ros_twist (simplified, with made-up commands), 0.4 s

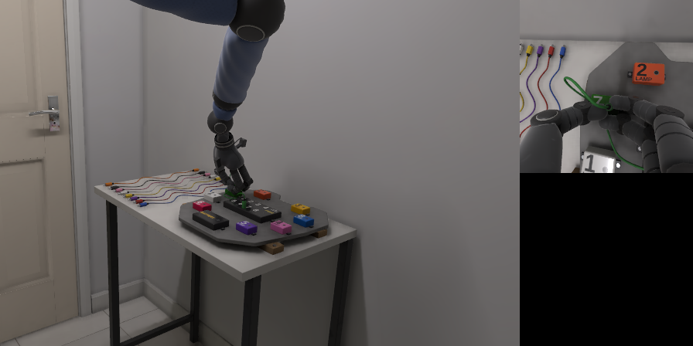R 840 -434 875, 44 1 -90, -30 -94 -15, 0, tips 0 -10 157, 15 14 161, -15 0 156. Base. Camera -453 -1096 1335, 88 39 -27, 42 -91 6

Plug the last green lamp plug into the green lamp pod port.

twist: {linear: {x: -0.004, y: 0.000, z: -0.014}, angular: {x: -0.02, y: 0.23, z: 0.00}}
gripper: {position: 0.000}
thumb: {thumb_x: 0.000, thumb_y: 0.000, thumb_z: 0.000}
index: {index_x: 0.000, index_y: 0.000, index_z: 0.000}
middle: {middle_x: 0.000, middle_y: 0.000, middle_z: 0.000}
cmd_vel: {linear: {x: 0.000, y: 0.000}, angular: {z: 0.000}}
